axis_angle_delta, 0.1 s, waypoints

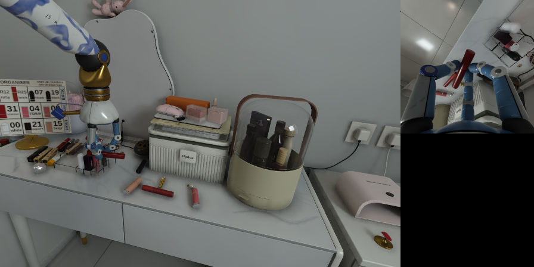R 522 -41 125, 0 -1 -100, 72 69 -1, 12, tips 0 -23 147, 11 6 143, -4 6 146. Base. Camera 370 -594 419, 63 67 -39, 75 -65 9

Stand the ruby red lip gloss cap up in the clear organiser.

position: -0.8 -0.9 0.0; rotation: 0.00 0.04 1.00 11.6; gripper: 0.0; thumb: 0.0 0.5 -0.3; index: -0.1 0.0 -0.1; middle: 0.4 -0.7 -0.4
base: 0.0 -0.1 0.0
